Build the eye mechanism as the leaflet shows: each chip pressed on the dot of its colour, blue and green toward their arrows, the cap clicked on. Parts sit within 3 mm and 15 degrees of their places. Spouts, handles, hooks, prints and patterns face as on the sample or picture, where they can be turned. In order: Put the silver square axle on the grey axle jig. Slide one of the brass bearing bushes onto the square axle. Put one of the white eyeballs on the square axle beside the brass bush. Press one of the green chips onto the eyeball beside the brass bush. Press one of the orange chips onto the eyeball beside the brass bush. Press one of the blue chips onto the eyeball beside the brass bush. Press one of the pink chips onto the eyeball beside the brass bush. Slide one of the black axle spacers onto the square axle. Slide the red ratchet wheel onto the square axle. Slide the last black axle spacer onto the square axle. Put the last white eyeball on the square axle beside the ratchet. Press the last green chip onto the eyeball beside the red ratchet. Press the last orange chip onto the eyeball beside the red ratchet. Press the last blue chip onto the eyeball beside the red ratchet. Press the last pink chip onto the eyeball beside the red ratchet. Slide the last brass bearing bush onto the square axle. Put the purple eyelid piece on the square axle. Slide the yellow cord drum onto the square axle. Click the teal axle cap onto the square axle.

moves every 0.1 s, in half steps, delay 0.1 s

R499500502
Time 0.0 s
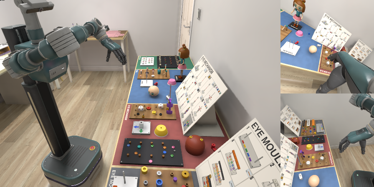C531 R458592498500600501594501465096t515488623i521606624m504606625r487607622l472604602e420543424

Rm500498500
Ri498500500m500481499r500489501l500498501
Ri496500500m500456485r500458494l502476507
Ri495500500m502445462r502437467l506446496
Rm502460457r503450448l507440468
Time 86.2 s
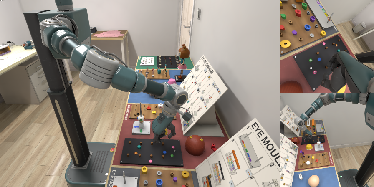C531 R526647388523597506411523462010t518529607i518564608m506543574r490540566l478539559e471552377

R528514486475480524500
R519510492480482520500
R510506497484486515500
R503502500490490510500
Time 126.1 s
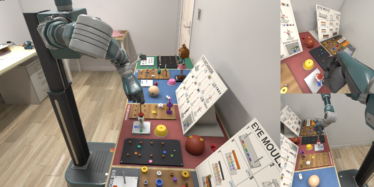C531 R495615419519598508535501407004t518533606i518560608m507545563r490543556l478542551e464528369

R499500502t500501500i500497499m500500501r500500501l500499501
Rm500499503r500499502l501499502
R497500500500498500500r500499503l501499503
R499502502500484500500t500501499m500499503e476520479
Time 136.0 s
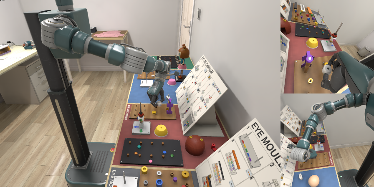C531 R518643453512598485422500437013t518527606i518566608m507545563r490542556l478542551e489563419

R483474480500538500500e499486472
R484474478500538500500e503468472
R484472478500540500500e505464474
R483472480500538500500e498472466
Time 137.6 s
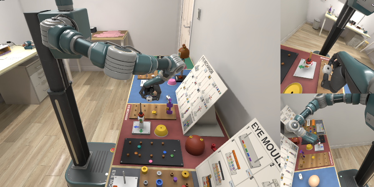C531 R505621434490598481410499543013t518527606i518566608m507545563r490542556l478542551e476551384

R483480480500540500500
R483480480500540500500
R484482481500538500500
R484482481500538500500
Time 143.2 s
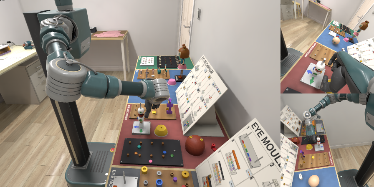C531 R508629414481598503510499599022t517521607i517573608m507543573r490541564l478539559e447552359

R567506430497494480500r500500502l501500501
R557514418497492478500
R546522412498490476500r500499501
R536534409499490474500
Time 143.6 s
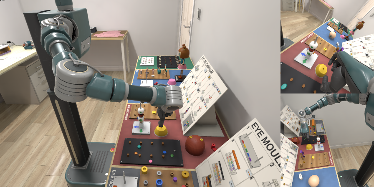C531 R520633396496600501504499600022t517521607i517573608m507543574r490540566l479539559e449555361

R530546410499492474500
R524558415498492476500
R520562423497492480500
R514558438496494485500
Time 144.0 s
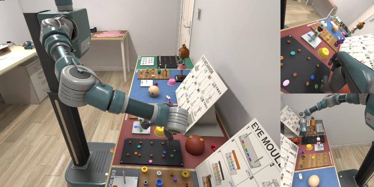C531 R525643380510599501499499600022t517521607i517573608m507543574r490540566l479539559e451561363

R510548457497496488500
R504528478499496492500
hold
hold
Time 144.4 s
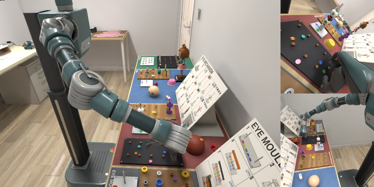C531 R527650374516599501496500600022t517521607i517573608m507543574r490540566l479539559e454565367

hold
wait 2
R498506503t500505500i500495500
R498514503i501495500
R499518504i501495500
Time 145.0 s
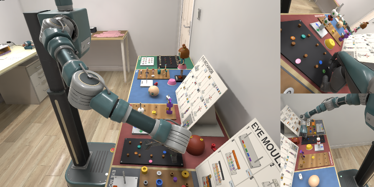C531 R527651374516599501497500600018t517523607i517570608m507543574r490540566l479539559e454566368

R499516504i501495500
R498512503t500501500
R496508502t501502500i500498500
Rt501503500
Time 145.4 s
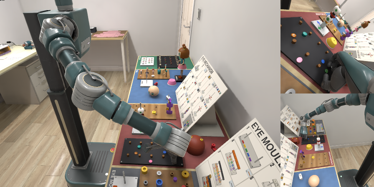C531 R527655374516599501497500600012t517527607i518564608m507543574r490540566l479539559e456568369

R498500503t500501499i500498499
Rt500503498i501495498m500500497r500501498l500500498
Rt500505498i501494498r500500497
Rt500501501i500499501m500500501r500500501l500500501
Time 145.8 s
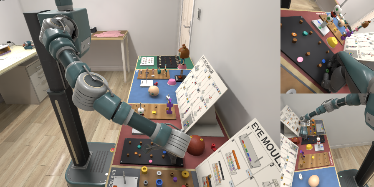C531 R527655374516599501497500600007t517530605i518561606m507543572r490540564l479539558e456568370

Rt500503502i500497502
Rt500503501i500497501
Rt500504500i500495500
Rt500504499i500495500
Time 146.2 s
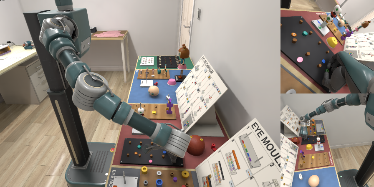C531 R527655374516599501497500600002t517533607i518558608m507543574r490540566l479539560e456568370

Rt500501499i500498499m499500499r500500499l500500499
Rt501502498i501497498m500500497r500500497l500500497
Rt501504498i501496498
Rm500500497r500500497l501500497
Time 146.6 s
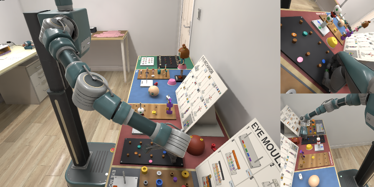C531 R528655374516599501497500600002t518533607i519557608m507543572r490540564l479539558e456568370

Rt500504498m500500497r500500497
Rm500500497l500500498
R498496503499502502500
R498484503504506505500m500501498r500501498l500501498
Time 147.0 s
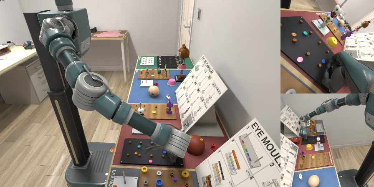C531 R527655374515599500497500600002t518533607i519557608m507543568r490540561l479540555e456568369

R496468505508510509500
R494454508515516514500
R489448514518522519500
R484446521520526520500
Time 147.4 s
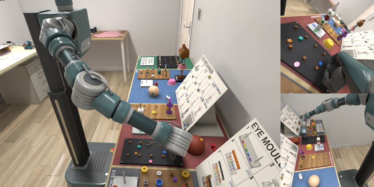C531 R526647375506599508509491599003t518533607i519557609m507544567r490541559l479541554e455566368

R481448528522526521500
R477450530522526521500e481482478
R476454532522526521500
R475458534522524521500
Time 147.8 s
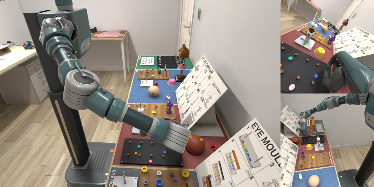C531 R523638381496598522527480594003t518533607i519557609m507544567r490541559l479541554e449561362

R474462535523524522500
R474466535524526521500
R473468532523526520500
R472474534523524520500
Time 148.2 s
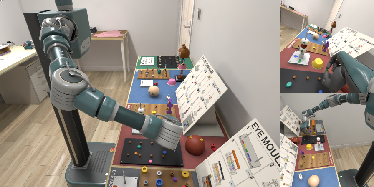C531 R517629389486590541549471582003t518533607i519557609m507544567r490541559l479541554e441559358

R472478534523524520500
R472482534523524522500
R472484531523526522500
R472490531524526521500
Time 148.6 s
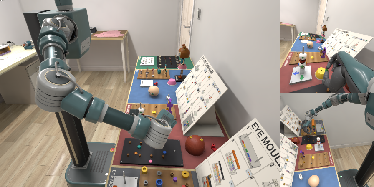C531 R511625396481579558568467566003t518533607i519557609m507544567r490541559l479541554e434558355

R470492530523524520500
R471496528523524520500
R472498527524524521500
R471502526524524521500
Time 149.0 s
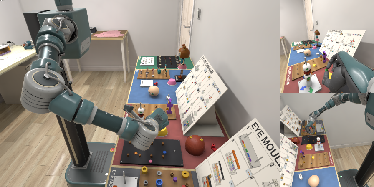C531 R505624402482565574582469547003t518533607i519557609m507544567r490541559l479541554e427557353

R472504524524524521500
R473506522524524518500
R473508520526524519500
R474508518524522521500
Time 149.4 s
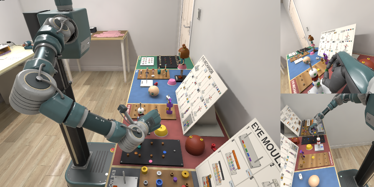C531 R501624406487551585592474529003t518533607i519557609m507544567r490541559l479541554e422558352

R477510518524522521500
R478510516524522521500
R479510514524522521500
R483508512524522521500
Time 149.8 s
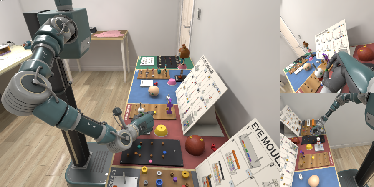C531 R496626410497531595599487508003t518533607i519557609m507544567r490541559l479541554e418559352

R488506513523522520500
R493504510520518517500
R494502508515512514500
R496502505508506506500
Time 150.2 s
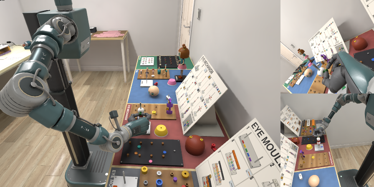C531 R495627412506517598600500494003t518533607i519557609m507544567r490541559l479541554e416560352

Ri501495497r500501500
R499498502500500500500
hold
hold
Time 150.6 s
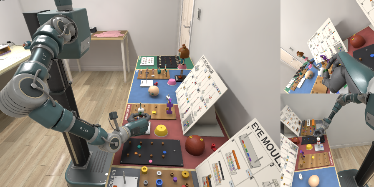C531 R495627412507516599600501493003t518533607i519557608m507544567r490542559l479541554e416560352

R498500509
R500500517t500507497i501493495m500500498r499501499l500500499
R500500520i501492495m500500497r499501498l500501498
R500500517r500501498
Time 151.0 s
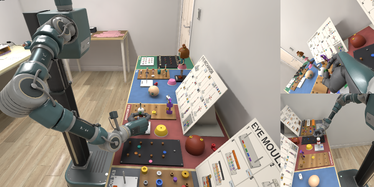C531 R495627414507516599600501493003t518533607i519557608m507545565r490542558l478541553e416561352

R499500514m500500498r500501498
R499500514
R499500512
R499500512
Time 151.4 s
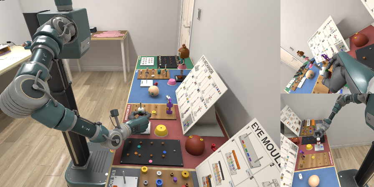C531 R495627416507516599600501493003t518533607i519557608m507545563r490543557l478542552e416561352

hold
R498498509
R496498505
R497498500
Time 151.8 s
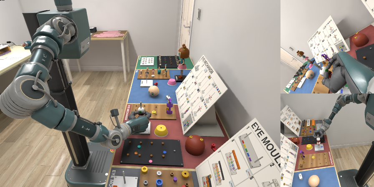C531 R495627416507516599600501493003t518533608i519556607m507545563r490543557l478542552e416561352

R497498498
R498498496
R498498496
R498498496
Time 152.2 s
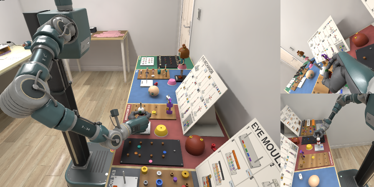C531 R495627416507516599600501493003t518533608i519556607m507545563r490543557l478542552e416561352

Rt500508496i501494497m500501499r500500499l500500499
R498500499
R498500499
R498500499
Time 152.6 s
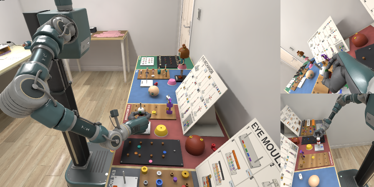C531 R495627415507516599600501493003t517533608i519556608m507545563r490543556l478542551e416561352

R498498499
hold
hold
R498500503t500505497i501496498
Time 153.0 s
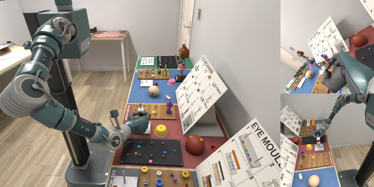C531 R495627415507516599600501493003t517533608i518557608m507545562r490543556l478542551e416561352

R498500506t500501500i500499500
Rt500499500i500501500
R498498506t500498500i500502500
Rt500497500i500503500
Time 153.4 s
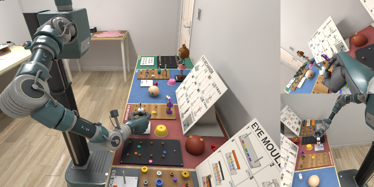C531 R495627415507516599600501493004t517532608i518557608m507545562r490543556l478542551e416561352

Rt500495500i499507500m500499504r500499504l500499503
Rt500498499m500498507
Rm500498507r500498507l501498506
R497498500t500501499m500499507l500499503
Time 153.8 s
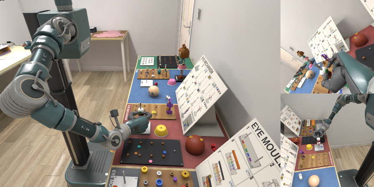C531 R495627416507516599600501493010t517529607i518564608m507544568r490542560l478540554e416561352

R497498490498500499500r500501503l500500503
R497498480495496496500m500501503r500500502l500500502
R499498482489490492500r500500502
R500498490484484485500r500499502l501500502
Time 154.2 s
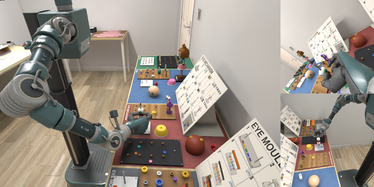C531 R495627413505518598600499495009t517530606i518564608m507543573r490541564l478540558e416560352

R501496496479480482500
R501496498478478479500l501500501
R500496497478478479500
R500498497477478480500
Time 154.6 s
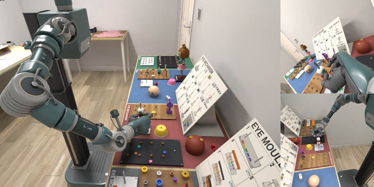C531 R495627411495532595598486510010t517530606i518565608m507544574r490541566l479540559e418559352

R498498496477478480500m500500501
R498498493476478479500
R496500492477476478500
R496500492478476479500
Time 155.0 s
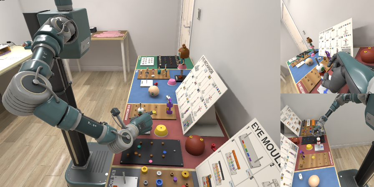C531 R494628409485551585591474532010t517530606i518565608m507544574r490541566l479539559e420558352

R494502491477476480500
R495502486477478480500
R493504482478478479500
R492508481478476479500
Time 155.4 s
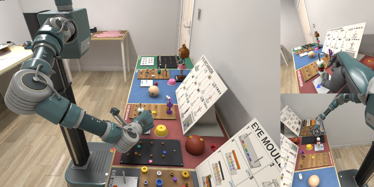C531 R493629406481564574582468548010t517530606i518565608m507544574r490541566l479539559e421557352

R493510480477476480500
R494510478477476480500
R492512477478478479500
R491514476478478479500
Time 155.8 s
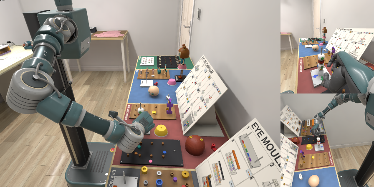C531 R492633400480579558565466568010t517530606i518565608m507544574r490541566l479539559e422556352

R490516473478476479500
R492516471478476479500
R492520471478476479500
R490522470477476480500
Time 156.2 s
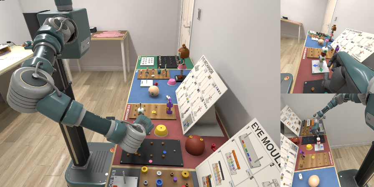C531 R491637393485590542547469583010t517530606i518565608m507544574r490541566l479539559e423555352

R492522471477476480500
R493522470478478479500
R493524470478478479500
R492524471478476479500
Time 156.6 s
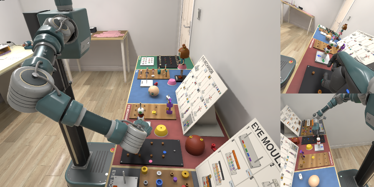C531 R490642386492596527530476592010t517530606i518565608m507544574r490541566l479539559e423555351

R492524474477476478500
R492524477478476479500
R493522482478478479500
R494518488480478480500
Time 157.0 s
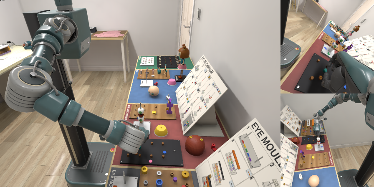C531 R489647380504599511511488599010t517530606i518565608m507544574r490541566l479539559e422554351

R495512494483480482500
R495508496486486485500
R497504500492492491500
hold
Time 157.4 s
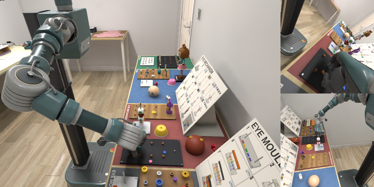C531 R489650378516599501498499600010t517530606i518565608m507544574r490541566l479539559e420553351

hold
hold
R499506504e512500501
R500514507
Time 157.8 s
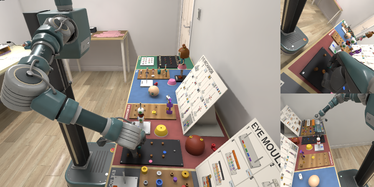C531 R489650378516599501497500600010t517530606i518565608m507544574r490541566l479539559e421553351

R501518506
R498518503
R497514500
R499508502
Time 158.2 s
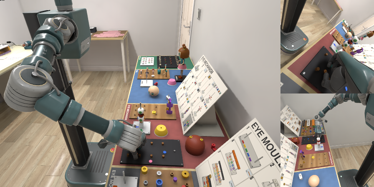C531 R489654378516599501497500600010t517530606i518565608m507544574r490541566l479539559e423555351

R498504503
R498500503
hold
hold
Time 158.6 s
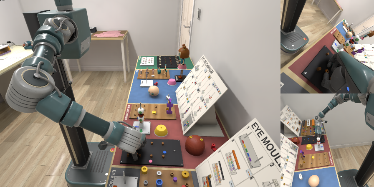C531 R489655378516599501497500600009t517530606i518564608m507544574r490541566l479539559e423555351

Rt500505500i500495500
hold
Ri501495500
Ri501494500
Rt500501500i501495500
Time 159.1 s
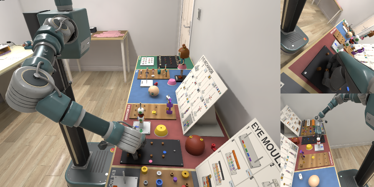C531 R489655378516599501497500600002t517534607i518559608m507544574r490541566l479539559e423555351

Rt500498499i500499499
Rt501501498i500498498m500500498r500500498l500500499
Rm500500497r500500497l500500497
Rt500503499i500497499m500500497
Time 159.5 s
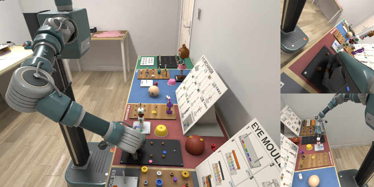C531 R489655378516599501497500600003t518533606i518557608m507544573r490541564l479540558e423555351

Rt500503499m500500497r500500497l500500498
Rm500500497r500500497l500500498
Rm500500497l500501498
hold
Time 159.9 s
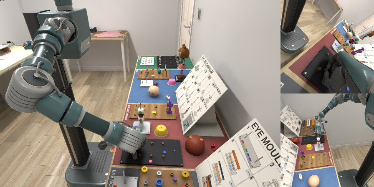C531 R489655378516599501497500600002t518534606i518557608m507544569r490540561l478540555e423555351

R499494502499502504500m500500498r500501499l500501499
R502486501500504510500
R505478504501508518500
R508478506500512527500
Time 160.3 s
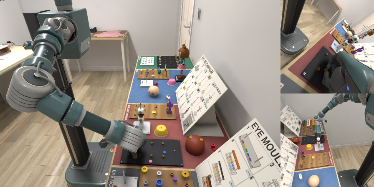C531 R489652379506600501501499600002t518534606i518557608m507544567r490541560l478541554e424555352

R510480510499512534500
R512480517497512538500
R516482522496512539500
R517482528494512538500
